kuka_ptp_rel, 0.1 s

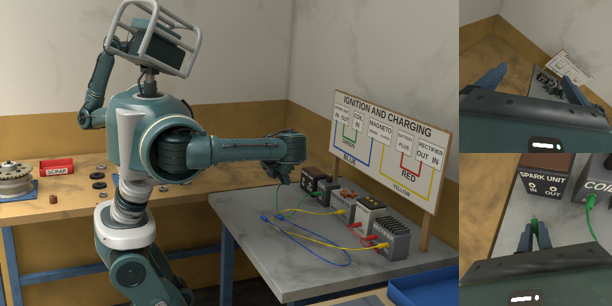R joints 90 11 -108 93 -129 55 73, 531 71 70, 55 28 -79, 45 -89 0, 13. L joints 124 130 -38 132 123 -87 -143, 172 415 463, 96 -5 -29, 8 -91 41, 110. Torso joints 407. Base. Camera -214 -1315 732, 33 88 -34, 94 -34 3

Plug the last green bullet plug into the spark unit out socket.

R: PTP_REL {A1 -0.63, A2 -1.32, A3 0.34, A4 -1.71, A5 -0.31, A6 2.68, A7 2.97}
R: GRIP(0.4)
